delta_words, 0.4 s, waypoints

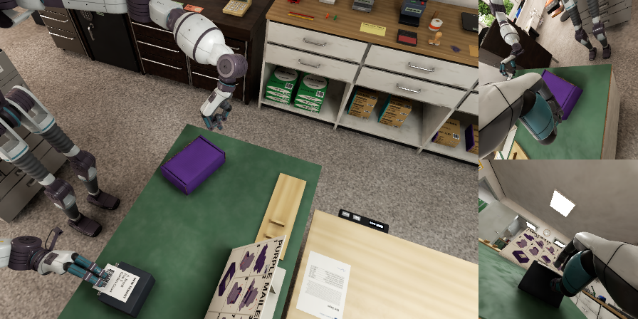R -397 961 257, 80 51 -31, 48 -86 -18, 28, tips 21 34 153, 30 83 155, 6 82 154. L -50 892 813, 30 95 -12, 87 -21 45, 0, tips 29 -54 100, 26 -59 153, 8 -54 93. Base. Camera 1879, 2 81 59, 100 -3 0

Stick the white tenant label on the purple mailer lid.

R right 0 close 20t501513500i500492500m500490501 L right 0t500499500i499498500m500500500 B500500500
